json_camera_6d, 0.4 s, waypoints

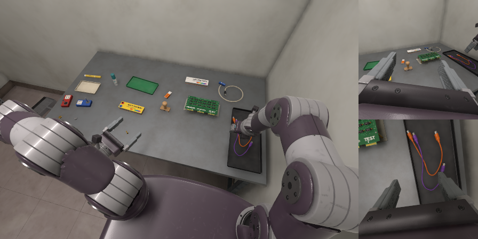R 305 61 872, 10 20 97, 97 20 -14, 85. L -210 34 741, 60 -63 49, 78 61 -16, 94. Base. Camera 920, 0 -54 -84
{"right": {"position": [0.305, 0.061, 0.872], "rotation": [0.227, -0.958, 0.174, 0.968, 0.204, -0.144], "gripper": 0.085}, "left": {"position": [-0.210, 0.034, 0.741], "rotation": [0.195, -0.481, -0.855, 0.778, 0.606, -0.164], "gripper": 0.094}, "base": [0.000, 0.000, 0.000]}

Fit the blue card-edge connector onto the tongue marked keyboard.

{"right": {"position": [0.304, 0.062, 0.869], "rotation": [0.226, -0.959, 0.172, 0.969, 0.203, -0.144], "gripper": 0.085}, "left": {"position": [-0.211, 0.037, 0.738], "rotation": [0.194, -0.479, -0.856, 0.778, 0.606, -0.163], "gripper": 0.094}, "base": [0.020, -0.001, 0.034]}
